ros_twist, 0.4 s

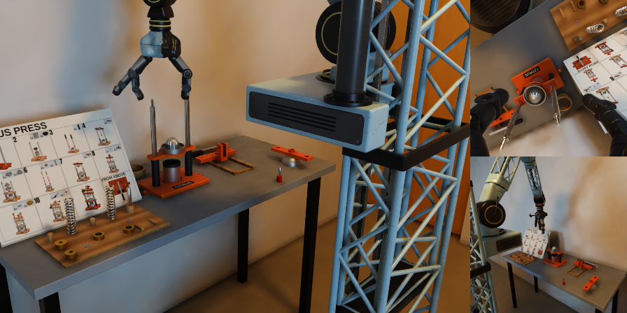R 586 155 337, 2 2 -100, 53 85 3, 106, tips 0 -70 176, 30 124 157, 0 59 177, -30 121 160. Base. Camera -520 963 629, 66 -67 -34, -71 -71 1

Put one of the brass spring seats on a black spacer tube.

twist: {linear: {x: -0.128, y: 0.194, z: 0.000}, angular: {x: -0.06, y: 0.01, z: 1.46}}
gripper: {position: 0.076}
thumb: {thumb_x: 0.000, thumb_y: 0.024, thumb_z: 0.001}
index: {index_x: 0.000, index_y: 0.000, index_z: 0.000}
middle: {middle_x: 0.000, middle_y: -0.035, middle_z: -0.020}
ring: {ring_x: 0.000, ring_y: 0.000, ring_z: 0.000}
cmd_vel: {linear: {x: 0.000, y: 0.000}, angular: {z: 0.000}}
